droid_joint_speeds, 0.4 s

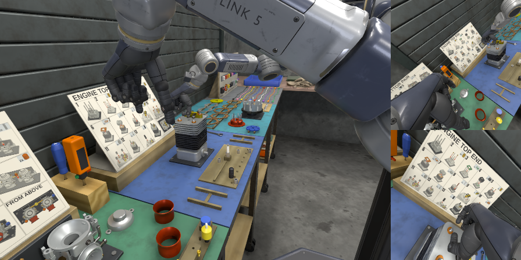R joints 5 64 -67 63 27 -73 53, 638 2 185, 0 0 -100, 100 0 0, 12, tips 17 27 106, 18 66 108, 7 44 74, -10 41 66, -21 39 59. L joints 80 73 -56 84 91 -89 -19, 462 421 345, -6 -16 -99, -93 37 0, 56, tips 15 3 124, 15 -93 126, 6 -43 74, -10 -40 66, -22 -39 60. Torso joints 674. Base. Camera 231 735 457, 39 -84 -37, -91 -41 -4

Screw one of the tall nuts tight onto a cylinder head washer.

[0.64, 0.02, 0.05, 0.72, 0.31, -0.29, -0.33, 0.87, 0.000, 0.000, 0.000, 0.000, 0.000, 0.000, 0.000, 0.000, 0.000, 0.000, 0.000, 0.000, 0.000, 0.000, 0.000, -0.07, -0.32, -0.31, 0.45, -0.23, 0.26, 0.09, 0.68, 0.000, -0.045, 0.001, -0.001, 0.037, -0.001, 0.000, 0.000, 0.000, 0.000, 0.000, 0.000, 0.000, 0.000, 0.000, 0.000, 0.000, 0.000, 0.000]
